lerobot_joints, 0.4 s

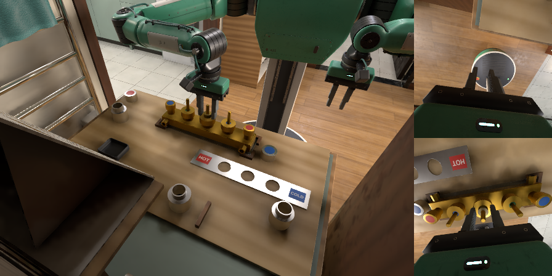R joints 77 52 -74 118 84 -98 74, 509 -232 94, 1 0 -100, -17 -98 0, 34. L joints 99 43 -96 136 -85 86 -97, 380 141 118, 0 0 -100, -16 -99 0, 26. Torso joints 548. Camera 1076 -76 560, -69 -19 -70, -27 96 1
{"right_j1.pos": 76.7, "right_j2.pos": 52.0, "right_j3.pos": -74.5, "right_j4.pos": 117.7, "right_j5.pos": 84.4, "right_j6.pos": -97.7, "right_j7.pos": 74.1, "right_grip.pos": 31, "left_j1.pos": 99.0, "left_j2.pos": 43.4, "left_j3.pos": -95.6, "left_j4.pos": 136.2, "left_j5.pos": -85.4, "left_j6.pos": 85.8, "left_j7.pos": -97.1, "left_grip.pos": 24, "t1.pos": 548.1}

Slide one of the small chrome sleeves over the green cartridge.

{"right_j1.pos": 80.9, "right_j2.pos": 52.4, "right_j3.pos": -73.5, "right_j4.pos": 117.3, "right_j5.pos": 88.6, "right_j6.pos": -100.3, "right_j7.pos": 74.0, "right_grip.pos": 46, "left_j1.pos": 99.0, "left_j2.pos": 43.3, "left_j3.pos": -95.6, "left_j4.pos": 136.3, "left_j5.pos": -85.4, "left_j6.pos": 85.8, "left_j7.pos": -97.0, "left_grip.pos": 24, "t1.pos": 547.7}
